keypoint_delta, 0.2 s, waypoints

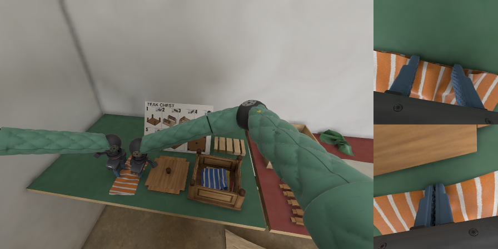R -246 720 514, -14 99 2, -16 0 -99, 3. L -359 715 532, -5 100 1, 16 0 99, 48. Camera 734, 0 60 80, 100 0 0

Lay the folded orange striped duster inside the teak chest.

R500502500500500496501500505 L502505500499499500499499500
